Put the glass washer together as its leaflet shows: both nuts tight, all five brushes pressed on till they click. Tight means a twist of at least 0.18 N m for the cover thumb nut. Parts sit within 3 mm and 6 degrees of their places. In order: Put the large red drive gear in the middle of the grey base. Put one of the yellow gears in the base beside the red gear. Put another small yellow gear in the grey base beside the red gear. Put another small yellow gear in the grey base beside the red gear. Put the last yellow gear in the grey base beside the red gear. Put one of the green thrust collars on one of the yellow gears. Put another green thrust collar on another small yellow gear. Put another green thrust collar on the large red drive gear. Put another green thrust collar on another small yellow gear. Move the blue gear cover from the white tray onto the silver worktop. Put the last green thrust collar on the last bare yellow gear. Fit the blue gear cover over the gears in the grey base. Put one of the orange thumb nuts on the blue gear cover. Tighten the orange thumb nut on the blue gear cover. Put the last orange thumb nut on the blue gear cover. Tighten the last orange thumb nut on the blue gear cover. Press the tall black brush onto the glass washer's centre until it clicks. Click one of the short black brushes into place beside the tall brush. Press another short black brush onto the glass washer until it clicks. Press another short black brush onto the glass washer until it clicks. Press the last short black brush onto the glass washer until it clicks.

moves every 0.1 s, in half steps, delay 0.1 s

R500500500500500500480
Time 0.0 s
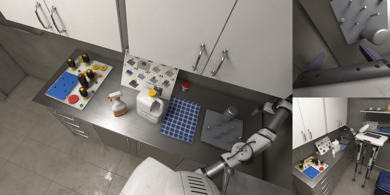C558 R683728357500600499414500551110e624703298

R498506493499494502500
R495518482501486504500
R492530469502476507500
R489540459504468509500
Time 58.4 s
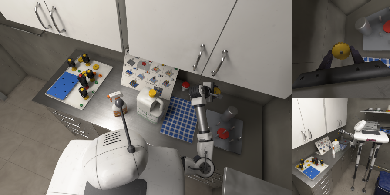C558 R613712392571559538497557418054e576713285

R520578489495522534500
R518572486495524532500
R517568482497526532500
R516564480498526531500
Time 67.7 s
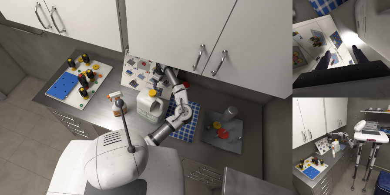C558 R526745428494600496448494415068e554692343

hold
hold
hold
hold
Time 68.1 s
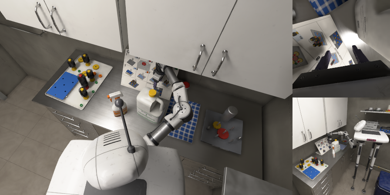C558 R526745428494600496448494415068e552686342

hold
B501502500
B502505501
B503510502
B505514502
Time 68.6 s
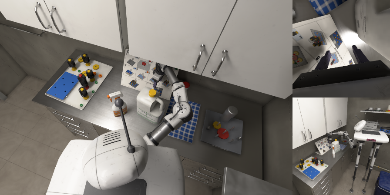C558 R525745428494600497448494415068e551686343

B506518502
B508522503
B509525504
B510529505
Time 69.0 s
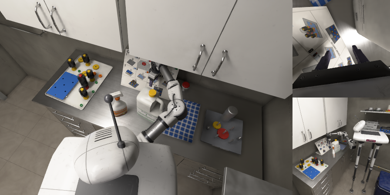C558 R519745431494600496448494415068e544686346

B511532505
B512535505
B513538505
B514540506
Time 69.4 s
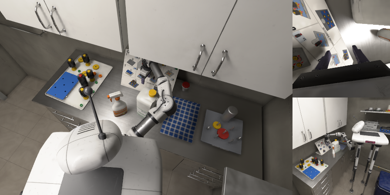C558 R502745437494600496449494414068e530686352

B515543506
B515544507
B516546507
B516547507
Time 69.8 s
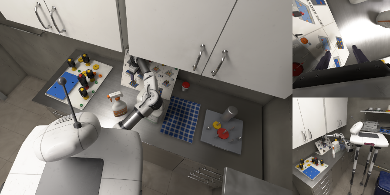C558 R482745444494600496451494413068e511686360

B517548507
B516548507
B517547507
R500500500 B516547507
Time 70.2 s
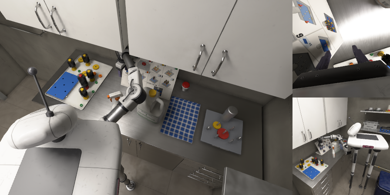C558 R459745452494600496453494412068e490686368

B516547507
B516546507
B516544506
B515542506
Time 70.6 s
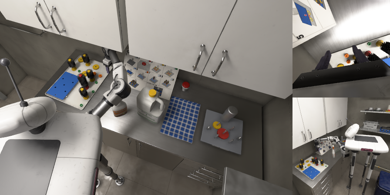C558 R436745459494600496454494411068e468686376

B514541506
B513538506
B512535505
B511532504
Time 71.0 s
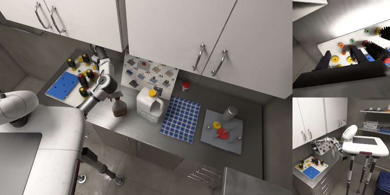C558 R415745465494600496456494410068e450686382

B510529504
B509526504
B508522504
B506518503
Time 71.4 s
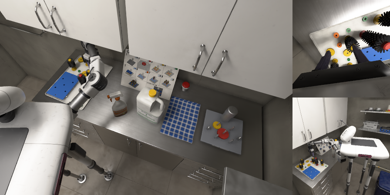C558 R401745469494600496457494410068e436686386

B505514502
B503510501
B502506501
hold
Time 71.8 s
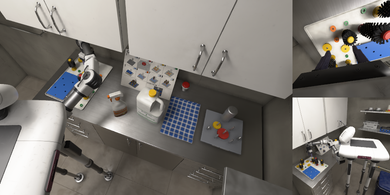C558 R394745471494600496458494410068e429686389

hold
hold
hold
hold
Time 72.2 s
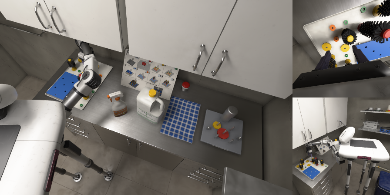C558 R393745471494600496458494410068e428686389

R502508521501494498500
R504516547503486497500
R504530574504480495500
R503540586505476495500
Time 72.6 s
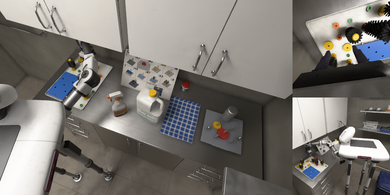C558 R393747477496600497463495407068e426688392

R504558582506478493500
R505574570505480495500
R505588549504486495500
R502592532503492497500
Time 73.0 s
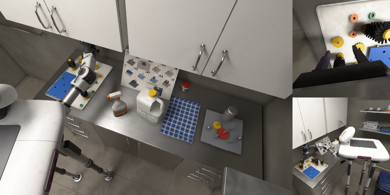C558 R394759493499600499477499403068e416697404

R500578515
R501554504
R500528500
hold
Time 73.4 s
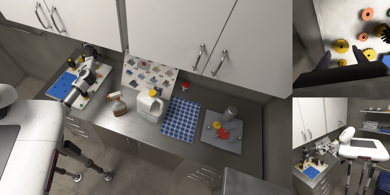C558 R394773495500600500480500402068e413706407

hold
hold
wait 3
R500516500
R502530499
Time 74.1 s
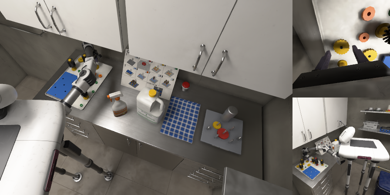C558 R394773495500600500479500402068e413706407

R501538498
R500532500
R500520500
hold
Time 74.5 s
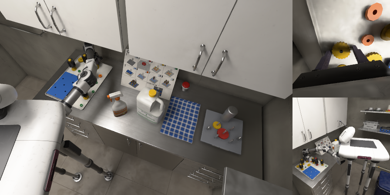C558 R394780495500600500479500402068e414709408

hold
R500500500500500500476
hold
hold
hold
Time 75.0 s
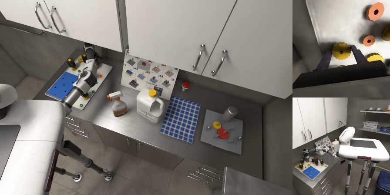C558 R394780495500600500479500402057e414710408

hold
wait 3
R500472500
R501442498500498500500
R509418490500492500500
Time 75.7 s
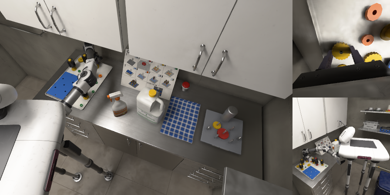C558 R394777495500600500480500402054e414709408

R518418480500484500500
R530434467500474500500
R537454456500466500500
R543466450500462500500
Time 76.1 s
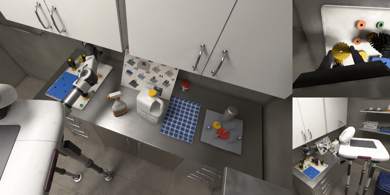C558 R398763490500600500493500400054e418701403

R546466448501460498500
R548466447501458498500
R548466447500458500500
R546468446500460500500
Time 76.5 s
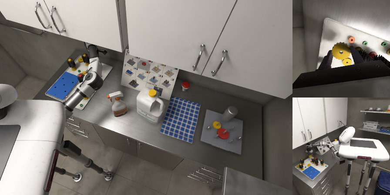C558 R408756480501600501521501402054e429695393

R546468448501460498500
R546468448501460498500
R545470450500462500500
R537474458500468500500
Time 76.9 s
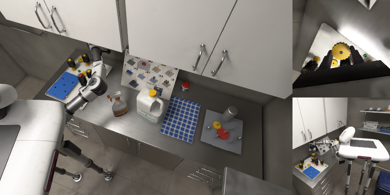C558 R417750469501600502548501412054e437691382

R525482470500476500500
R513490485
R505498495498496499500
R500500500
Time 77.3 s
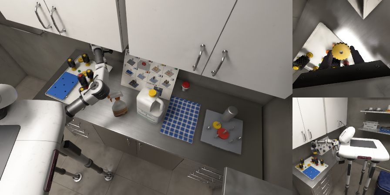C558 R422746464501600502560501420054e441689374

hold
hold
B500498499
B498494497
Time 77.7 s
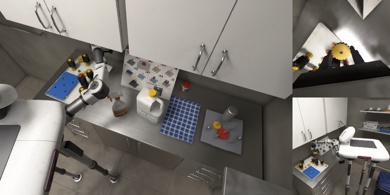C558 R422746464501600501560500420054e441689375

B497488495
B495482492
B494476489
B492470486
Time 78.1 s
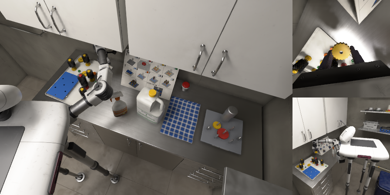C558 R430746462501600501559500419054e447689373

B490466484
B489462483
B488459482
B488457480
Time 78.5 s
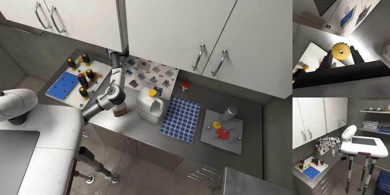C558 R453746456501600501555500416054e464689367

B488456479
B488456479
B488456480
B488458481
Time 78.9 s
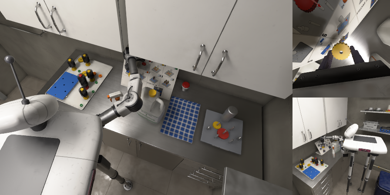C558 R482746447501600501550500413054e488689357

B489461483
B490465484
B491470486
B493475488
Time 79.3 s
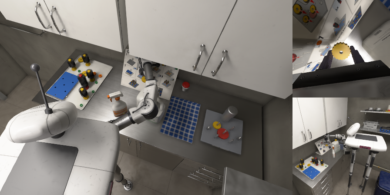C558 R506746438501600501546501411054e508689347

B495480491
B497486494
B498493497
B499496498
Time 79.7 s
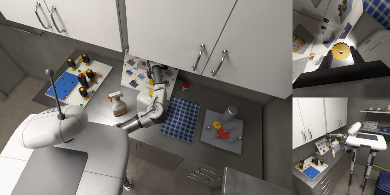C558 R518746433501600501544501410054e519689342

B499494497
B499488494
B499481492
B498475489
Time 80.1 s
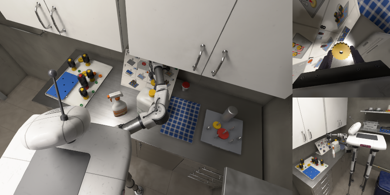C558 R522746431501600501543500410054e522689340

B498469487
B497465484
B497461483
B497459481
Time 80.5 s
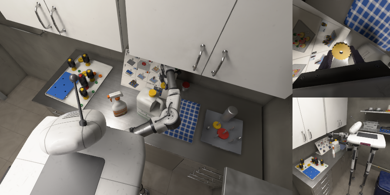C558 R542746425501600501539500408054e537689334

B497456481
B496455480
B496455480
B496457480
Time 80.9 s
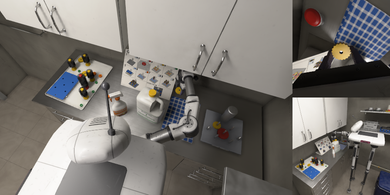C558 R569746414501600501534500406054e558689325

B497459482
B497461483
B498465485
B498469486
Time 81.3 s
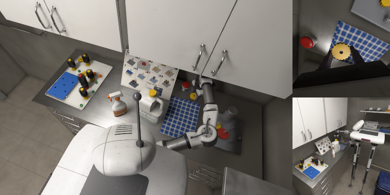C558 R593746403501600501529500404054e579689314

B498474488
B498480491
B499487494
B500493497
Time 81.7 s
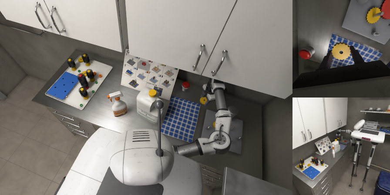C558 R607746396501600501526501403054e592689307

hold
hold
hold
hold
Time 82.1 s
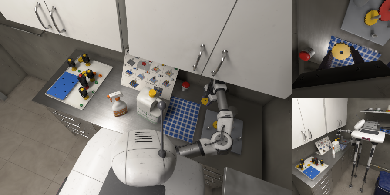C558 R609746396501600501526500403054e594689306

hold
R516504480500490500500
R535508456500480500500
R555514428500470500500
R565516416500464500500
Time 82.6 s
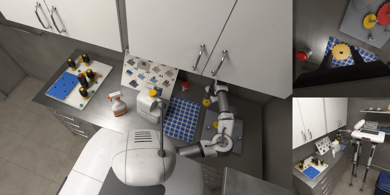C558 R612747392501600501532500405054e594690302

R571516410500462500500
R571516410498460499500
R573518410498460499500
R574518415498460499500
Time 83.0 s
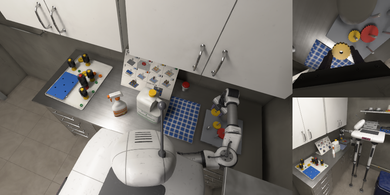C558 R626750374501600501556501417054e596694288

R579518426500460500500
R585518441498460499500
R591518463498462499500
R590518484498466499500
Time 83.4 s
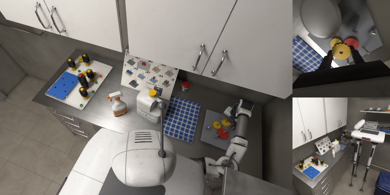C558 R642754359500600501577501436054e597698280

R569518499499474498500
R545518502499484498500
R520512503501492498500
hold
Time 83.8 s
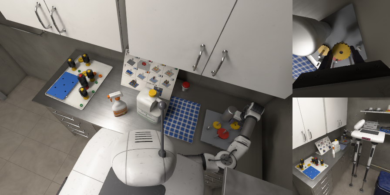C558 R656758357499600500587500451054e599703288

R502500501
hold
hold
hold
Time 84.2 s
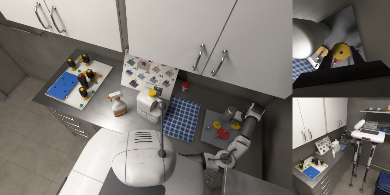C558 R657758358500600500588500452054e599703288

hold
R499508498
R497518497
R497530497501498498500
R498538499
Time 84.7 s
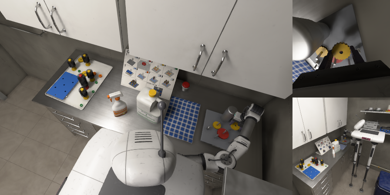C558 R657761357500600500588500452054e599704288

R500552500500500500500
R500564500
R500562500
R500548500
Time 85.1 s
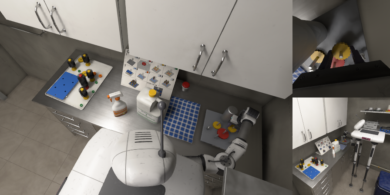C558 R656772357500600500588500452054e599709287

R500526500
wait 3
R500500500500500500511
hold
hold
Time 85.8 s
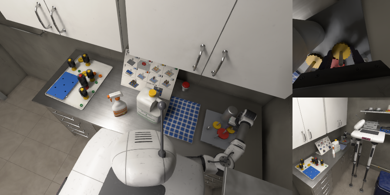C558 R656776357500600500588500452054e600712286

hold
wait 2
R500498500
hold
hold
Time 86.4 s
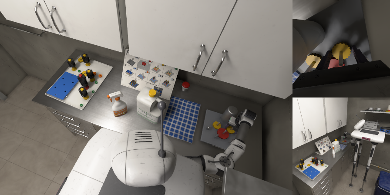C558 R657776357500600500588500452065e600712286

hold
R495474496500502500503
R488446490498504501500
R476420483497508503500
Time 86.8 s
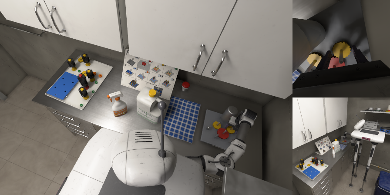C558 R656775357500600500588500452065e600711286

R462412481496512507500
R445418497496514507500
R431432522496512505500
R421450551499508504500
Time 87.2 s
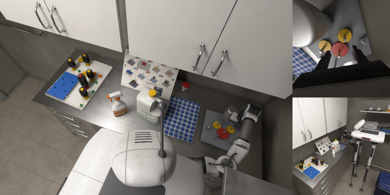C558 R647757355497600498583501445068e598702282

R419464569499506502500
R419478581502506501500
R421486584502506499500
R422490586504504499500
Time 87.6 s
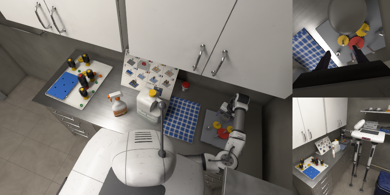C558 R631750369496600498581502441068e597696286

R421490588504502499500
R421492588504502499500
R422492586502504499500
R422494586502504499500
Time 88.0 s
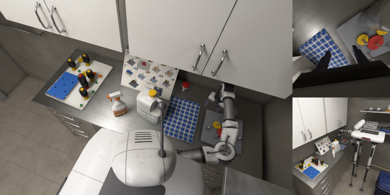C558 R615748386498600500579502439068e596694296

R422494586504504499500
R422494584
R428492580504502499500
R442494567502502499500
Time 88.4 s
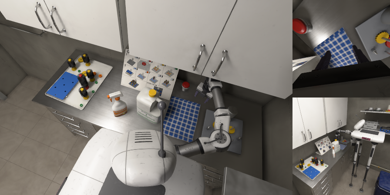C558 R599747403499600502578503437068e594693309

R457496548502502499500
R478498525
hold
hold
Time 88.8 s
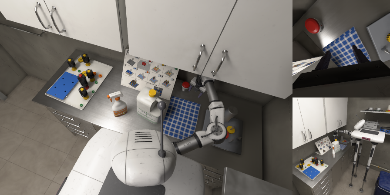C558 R592746411500600504577503437068e591692319

hold
hold
B500501500
B500504501
B500507502
